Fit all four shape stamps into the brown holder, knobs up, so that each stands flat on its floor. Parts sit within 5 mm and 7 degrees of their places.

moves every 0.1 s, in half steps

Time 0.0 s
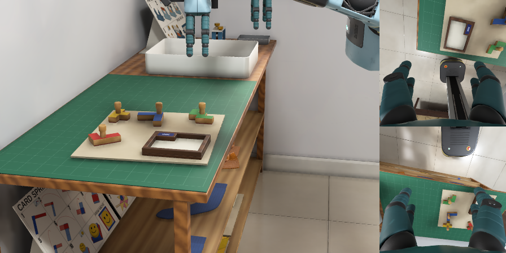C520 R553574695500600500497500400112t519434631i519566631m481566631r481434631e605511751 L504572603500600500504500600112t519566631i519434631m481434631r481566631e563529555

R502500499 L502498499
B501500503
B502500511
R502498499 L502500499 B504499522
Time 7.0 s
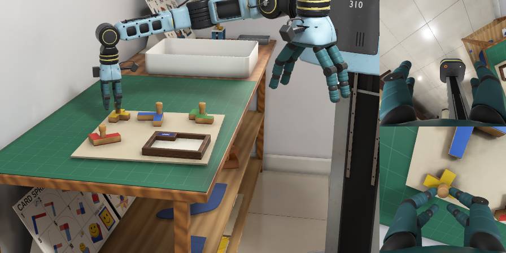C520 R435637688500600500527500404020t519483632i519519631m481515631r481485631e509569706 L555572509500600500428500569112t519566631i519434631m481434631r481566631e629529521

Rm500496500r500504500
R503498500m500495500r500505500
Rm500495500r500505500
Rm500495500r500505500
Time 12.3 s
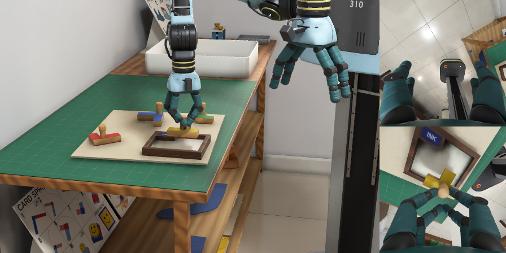C520 R495625611501600499596500528015t519485631i519517631m481505630r481495630e499530678 L555572509500600500428500569112t519566631i519434631m481434631r481566631e630529521

R502544499
R503528500
R503512500
hold
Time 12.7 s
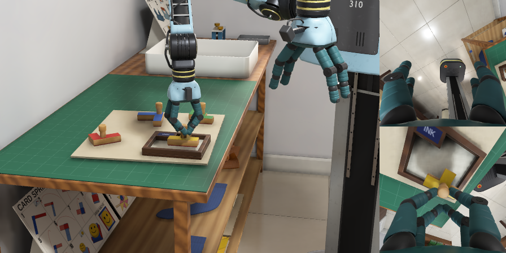C520 R495630611501600498596500528015t519485631i519517631m481505630r481495630e498532675 L555572509500600500428500569112t519566631i519434631m481434631r481566631e630529521

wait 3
R500500500
R498500501
hold
hold
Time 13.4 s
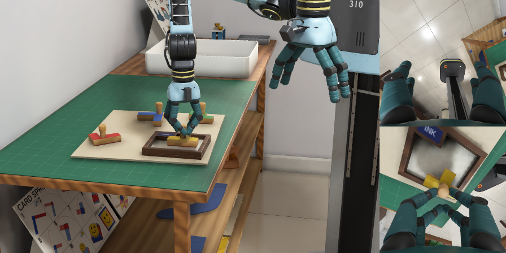C520 R494630611501600498596500528015t519485631i519517631m481505630r481495630e498532675 L555572509500600500428500569112t519566631i519434631m481434631r481566631e630529521

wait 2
R503500498
R505502496
R505506496503500500500
R503508500
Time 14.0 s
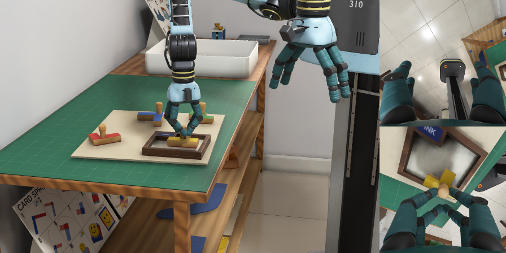C520 R495631610501600499596500528015t519485631i519517631m481505630r481495630e498532674 L555572509500600500428500569112t519566631i519434631m481434631r481566631e630529521

R503510500
R501510502
R503510500
R501512502
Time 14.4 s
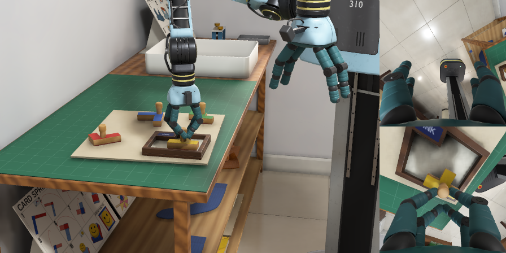C520 R495633610501600500596499528015t519485631i519517631m481505630r481495630e497532673 L555572509500600500428500569112t519566631i519434631m481434631r481566631e630529521

R503512500
R501512502
hold
hold
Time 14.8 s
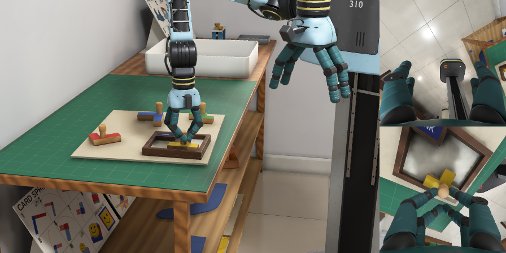C520 R495635610501600500596499528015t519485631i519517631m481505630r481495630e497533672 L555572509500600500428500569112t519566631i519434631m481434631r481566631e630529521

hold
hold
R503498500t500507498i500487495m500489495r500511495
Rt500499500i500499500m500499500r500499500
Rt500498500i500502500m500502500r500498500
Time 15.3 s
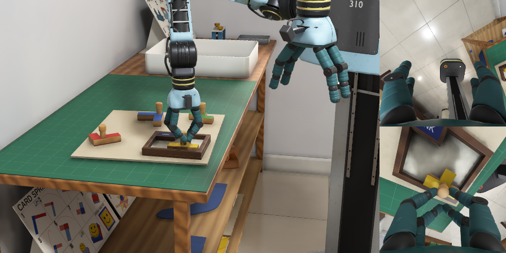C520 R495635610501600500596499528017t519484631i519517631m481506631r481494630e497533672 L555572509500600500428500569112t519566631i519434631m481434631r481566631e630529521

Rt500496500i500504500m500504500r500496500
Rt500495500i500506500m500512500r500489500
Rt500495500i500506500m500512500r500489500
Rt500499500i500501500
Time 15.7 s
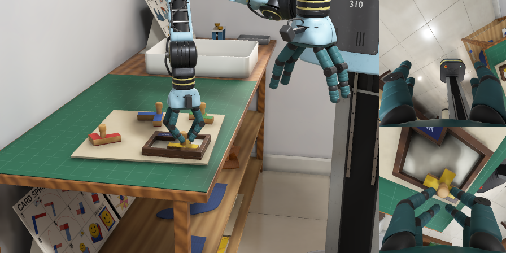C520 R495635610501600500596499528028t519479631i519523631m481515631r481485631e497533672 L555572509500600500428500569112t519566631i519434631m481434631r481566631e630529521

Rt500501500i500497500m500505500r500495500
R501492502t500497500i500502500m500507500r500492500
R501478502i500503500
R500458503
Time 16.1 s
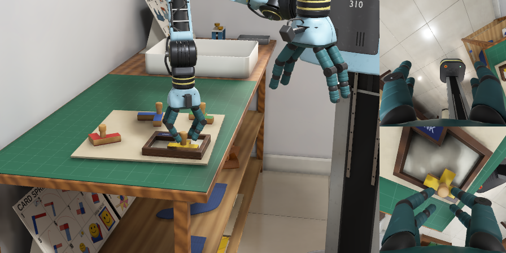C520 R495634610501600500596499528031t519477631i519524631m481522631r481477631e497533672 L555572509500600500428500569112t519566631i519434631m481434631r481566631e630529521

R495440504
R478440511500502500500
R453456520500504500500m500501500
R418478533500504500500
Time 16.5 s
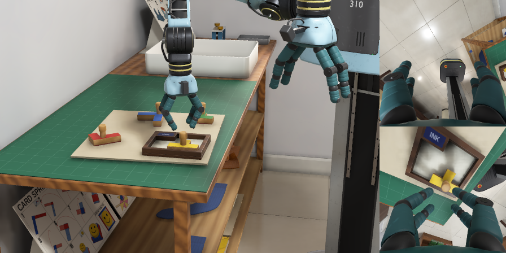C520 R491625611500600499596500527034t519475631i519525631m481524631r481475631e499531678 L555572509500600500428500569112t519566631i519434631m481434631r481566631e630529521

R388492543500506500500
R365496552501508502500
R355498557501510502500
R351498560501510502500
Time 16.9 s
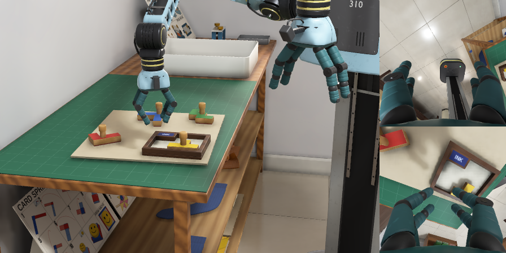C520 R472624619501600499597499524034t519475631i519525631m481525631r481475631e498535682 L554572509500600500428500569112t519566631i519434631m481434631r481566631e630529521

R349500561501510502500
R354498558501510504500
R363498553501508504500
R387504546501506504500
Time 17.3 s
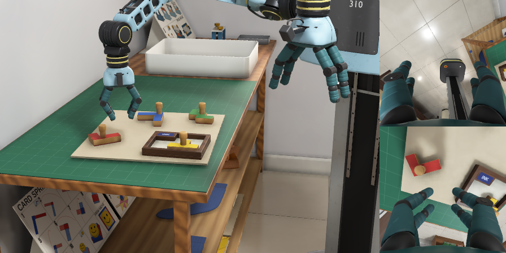C520 R448624628501600499598499519034t519475631i519525631m481525631r481475631e497539679 L554572509500600500428500569112t519566631i519434631m481434631r481566631e630529521

R418512533e488518449
R448520521501504504500e491514457
R473524510e493510463
R490522503e497506475
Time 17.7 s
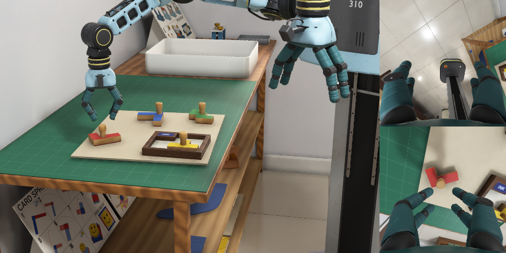C520 R437627632501600499599499516034t519475631i519525631m481525631r481475631e495541673 L554572509500600500428500569112t519566631i519434631m481434631r481566631e630529521

hold
R502506499
hold
hold
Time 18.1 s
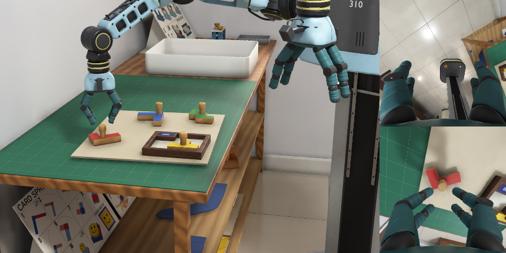C520 R436629632500600499599500516034t519475631i519525631m481525631r481475631e495542671 L554572509500600500428500569112t519566631i519434631m481434631r481566631e630529521

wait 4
R506496501
hold
hold
R504498499
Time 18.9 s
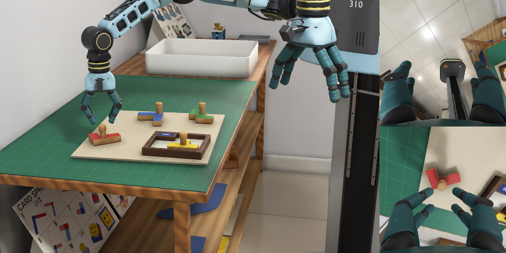C520 R436629632500600499599500516034t519475631i519525631m481525631r481475631e495541672 L554572509500600500428500569112t519566631i519434631m481434631r481566631e630529521

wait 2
R502506499500498500500t500503500i500497500m500497500r500503500e498502484
R502514499t500507498i500490497m500491498r500509498e496500471
R503526498502498499500t500505500i500495500m500496500r500504500e499492448
R503534498t500504500i500496500m500496500r500504500e501488427
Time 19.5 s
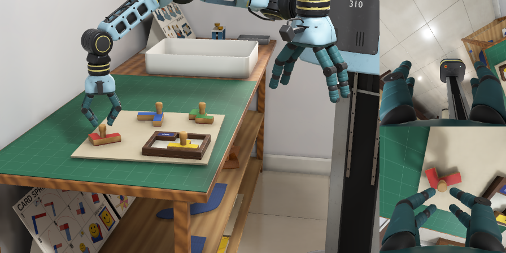C520 R436631632500600500599500517023t519480630i519519630m481520630r481480630e495541668 L554572509500600500428500569112t519566631i519434631m481434631r481566631e630529521

R506534498t500503501i500498501m500498501r500502501e504484415
R503524500t500504501i500497501m500497501r500503501e510484416
R500510503500500503500t500499500i500496500m500496500r500504500e510488436
Ri500496500m500496500r500504500e506496464
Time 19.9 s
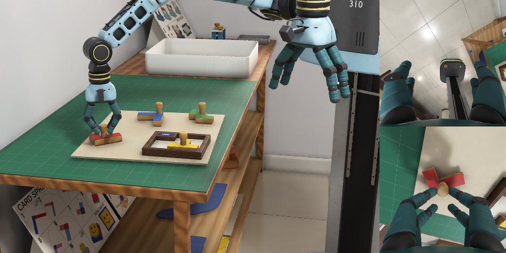C520 R437636632501600500599499517019t519483632i519518631m481517631r481483631e496538656 L554572509500600500428500569112t519566631i519434631m481434631r481566631e630529521

Rt500498499i500500499m500495500r500505500
Ri500501500m500496500
R503498500m500496500r500504500
Rm500496500r500505500
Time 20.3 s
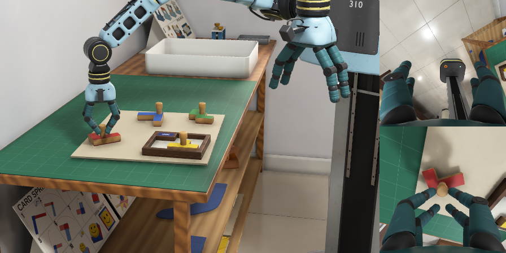C520 R436636632500600500599500517021t519481631i519518631m481512631r481487631e496538655 L554572509500600500428500569112t519566631i519434631m481434631r481566631e630529521

Rm500496500
Rt500499500m500496500r500504500
Rm500496500r500505500
Rm500496500
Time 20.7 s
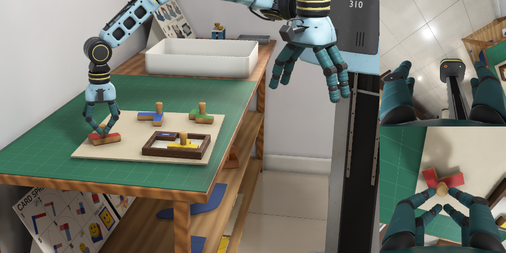C520 R436636632500600500599500517022t519480631i519518631m481508631r481492631e496538655 L554572509500600500428500569112t519566631i519434631m481434631r481566631e630529521

Rt500503499i500494498m500496498r500504498
Rt500510497i500485494m500487493r500512493
Rt500504500i500495500m500497500r500503500
Rt500502500i500496499m500495498r500506498
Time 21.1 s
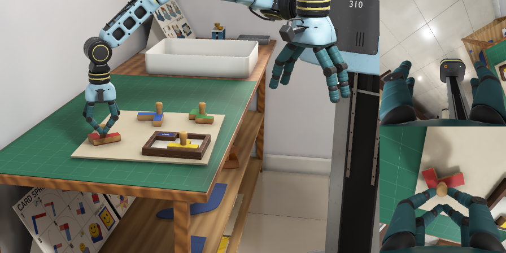C520 R436636632500600500599500517017t519482630i519515630m481506630r481494630e496538655 L554572509500600500428500569112t519566631i519434631m481434631r481566631e630529521

Rt500507497i500487495m500486493r500514493
R503496500t500513494i500478489m500478487r500522487
R503490500t500514494i500478489m500477486r500522486
R500478500i500478489r500523487
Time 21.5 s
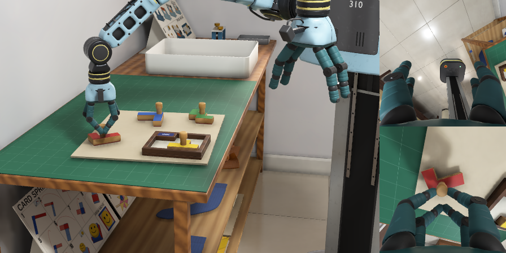C520 R436636632500600500599500517015t519483630i519514630m481505630r481495630e496537655 L554572509500600500428500569112t519566631i519434631m481434631r481566631e630529521

R500454500e501484519
R503434500r500522487e504472532
R503418500e505468541
R504414502e505470541
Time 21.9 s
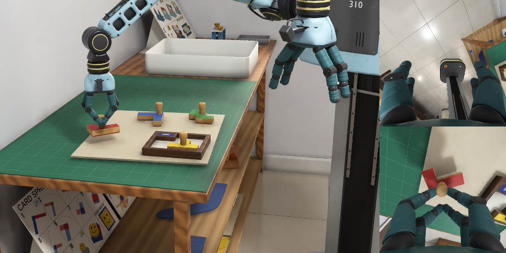C520 R436628632500600500599500517015t519483630i519514630m481505630r481495630e497533659 L554572509500600500428500569112t519566631i519434631m481434631r481566631e630529521

R503426500e504480532
R503446500e502488523
R503470500
hold
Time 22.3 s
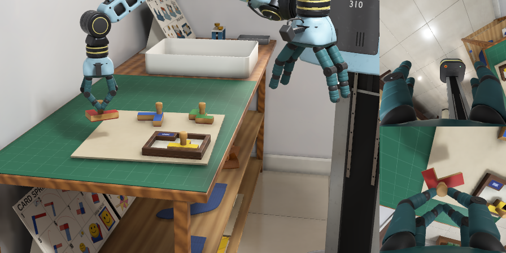C520 R436618632500600500598500517015t519483630i519514630m481505630r481495630e498529664 L554572509500600500428500569112t519566631i519434631m481434631r481566631e630529521

hold
hold
R510492500500514500500
R516490501502532499500e500500510
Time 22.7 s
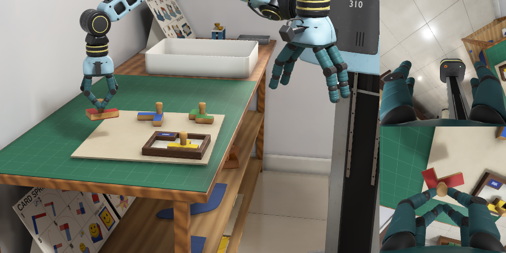C520 R436617632500600500599500514015t519483630i519514630m481505630r481495630e498529665 L554572509500600500428500569112t519566631i519434631m481434631r481566631e630529521

R529490499502564499500e502496523
R540494498502592499500e503498538
R556496496502616499500e508486538
R570498494500628500500e511480539
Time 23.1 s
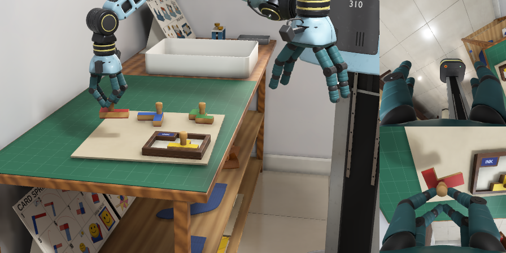C520 R443617631500600501593500464015t519483630i519514630m481505630r481495630e499528670 L554572509500600500428500569112t519566631i519434631m481434631r481566631e630529521

R582498494500636500500e518470534
R591498493500638497500e521466532
R597496493500640497500e523466528
R595496495499640496500e524464522
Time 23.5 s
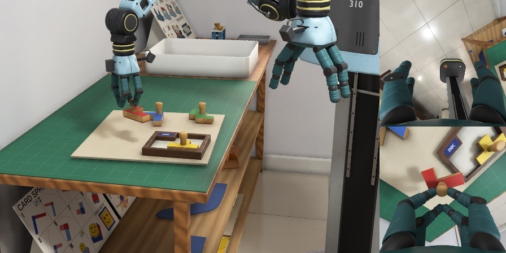C520 R456617630501600500543500410015t519483630i519514630m481505630r481495630e502522676 L554572509500600500428500569112t519566631i519434631m481434631r481566631e630529521

R585498494499640498500e521470519
R574498496499636498500e517478517
R559498496499620498500e512486513
R543500498499600496500
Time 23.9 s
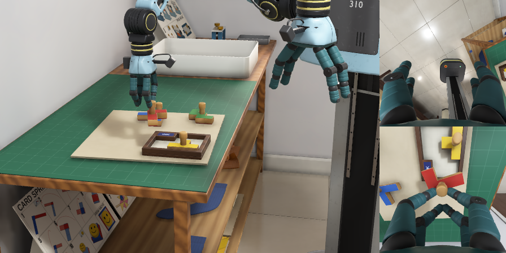C520 R468617629500600499473499404015t519483630i519514630m481505630r481495630e506517679 L555572509500600500428500569112t519566631i519434631m481434631r481566631e629529521

R529508499499568498500
R517520500499538498500
R508540501
R504554499499506498500
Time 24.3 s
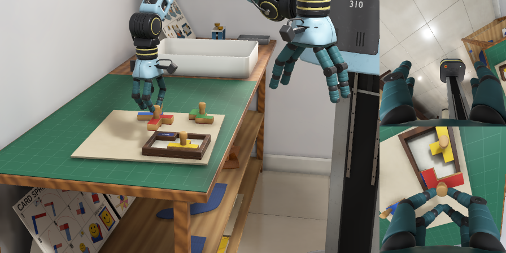C520 R470621629501600498451499413015t519483630i519514630m481505630r481495630e506517679 L555572509500600500428500569112t519566631i519434631m481434631r481566631e629529521

R503554500
R501544502
R504526502
hold
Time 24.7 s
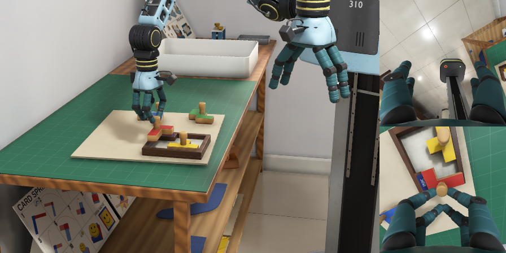C520 R470628629502600498451499413015t519483630i519514630m481505630r481495630e503521676 L554572509500600500428500569112t519566631i519434631m481434631r481566631e630529521

hold
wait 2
R500498500
R500500500
R500502503
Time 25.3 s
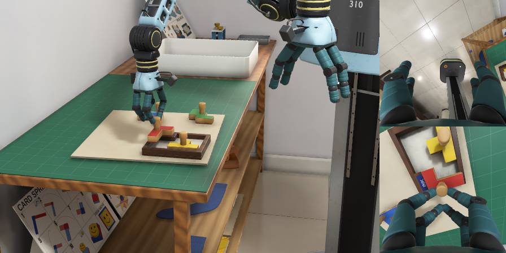C520 R470628629501600498451499413015t519483630i519514630m481505630r481495630e503521676 L554572509500600500428500569112t519566631i519434631m481434631r481566631e630529521

R501506502
R501508502e498500487
R501510502e497502485
R501510502e496502488
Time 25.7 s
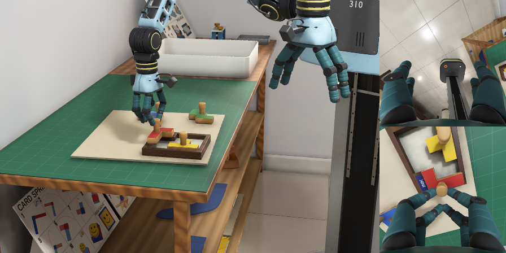C520 R470630629502600498451499413015t519483630i519514630m481505630r481495630e502521675 L554572509500600500428500569112t519566631i519434631m481434631r481566631e630529521

R503510500e494506492
R503510500e495508494
R503510500e495508494
R501510502e495508494
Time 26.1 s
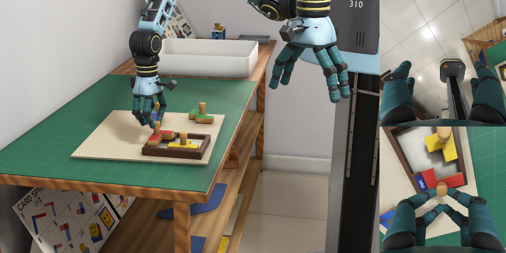C520 R470632629502600498451499413015t519483630i519514630m481505630r481495630e502522674 L555572509500600500428500569112t519566631i519434631m481434631r481566631e630529521

R503510500e495508494
R503510500e495508494
R503510500e495508494
R501510502e495508494
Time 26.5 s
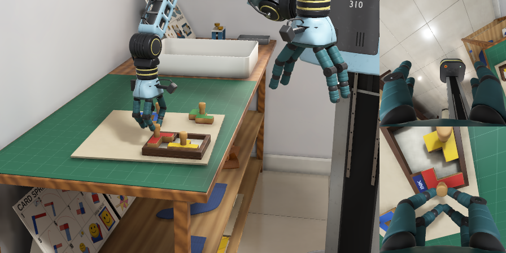C520 R470633629502600498451499413015t519483630i519514630m481505630r481495630e501523673 L554572509500600500428500569112t519566631i519434631m481434631r481566631e630529521

Re496506495
hold
R503500500
hold
